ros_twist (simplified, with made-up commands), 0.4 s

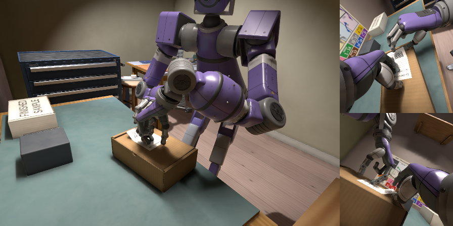R 464 -31 109, 81 -1 -59, 59 -5 81, 22, tips 15 27 123, 23 63 125, 6 64 125, -10 40 63. L 494 58 98, -4 16 -99, -22 96 16, 29, tips 15 -24 125, 24 -67 125, 6 -69 125, -10 -40 66. Base. Camera 893 386 419, -75 -53 -41, -59 80 5

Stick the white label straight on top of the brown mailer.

right_twist: {linear: {x: -0.020, y: -0.037, z: 0.001}, angular: {x: 0.00, y: 0.00, z: 0.00}}
right_gripper: {position: 0.027}
right_thumb: {thumb_x: 0.002, thumb_y: -0.003, thumb_z: 0.001}
right_index: {index_x: 0.000, index_y: 0.000, index_z: 0.000}
right_middle: {middle_x: 0.000, middle_y: 0.000, middle_z: 0.000}
right_ring: {ring_x: 0.000, ring_y: 0.000, ring_z: 0.002}
left_twist: {linear: {x: 0.000, y: 0.000, z: 0.000}, angular: {x: 0.00, y: 0.00, z: 0.00}}
left_gripper: {position: 0.032}
left_thumb: {thumb_x: 0.000, thumb_y: 0.000, thumb_z: 0.000}
left_index: {index_x: 0.000, index_y: -0.004, index_z: 0.000}
left_middle: {middle_x: 0.000, middle_y: 0.000, middle_z: 0.000}
left_ring: {ring_x: 0.000, ring_y: 0.000, ring_z: 0.000}
cmd_vel: {linear: {x: 0.000, y: 0.000}, angular: {z: 0.000}}
